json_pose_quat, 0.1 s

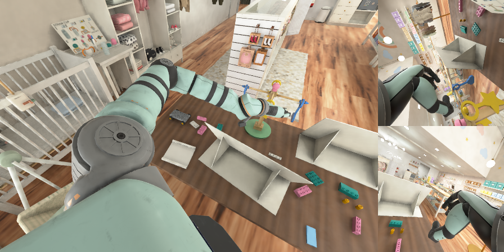R 510 -297 280, 58 27 -77, 80 -34 49, 23, tips 14 15 91, 13 64 91, 5 36 62. L 627 227 317, 84 28 -47, -36 93 -10, 23, tips 13 -14 91, 14 -64 91, 6 -36 63. Base. Head 52 46. Camera 64 64 747, 40 55 -74, 79 -61 -3
{"right": {"position": [0.510, -0.297, 0.280], "rotation": [0.074, 0.747, 0.572, 0.332], "gripper": 0.023, "thumb": [0.014, 0.015, 0.091], "index": [0.013, 0.064, 0.091], "middle": [0.005, 0.036, 0.062]}, "left": {"position": [0.627, 0.227, 0.317], "rotation": [0.514, -0.182, 0.836, 0.054], "gripper": 0.023, "thumb": [0.013, -0.014, 0.091], "index": [0.014, -0.064, 0.091], "middle": [0.006, -0.036, 0.063]}, "base": [0.000, 0.000, 0.000], "head": [0.910, 0.802]}

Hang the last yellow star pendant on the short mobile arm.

{"left": {"position": [0.599, 0.193, 0.357], "rotation": [0.496, -0.217, 0.840, 0.030], "middle": [0.006, -0.036, 0.062]}}
